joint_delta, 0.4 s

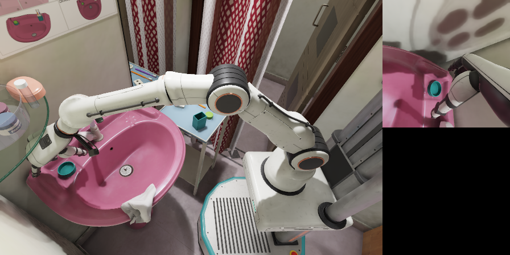R joints 4 49 63 -154 -35 133, 890 -36 882, 16 -28 -95, 84 55 -2, 99, tips 22 -15 175, 21 149 176, 9 61 105, -14 57 93, -30 56 85. Torso joints 460. Base. Camera 478 379 1572, -8 -65 -75, -100 4 7

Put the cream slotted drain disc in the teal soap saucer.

R508460566517527462479t500517501i500488501m500500499r500500499l501500499
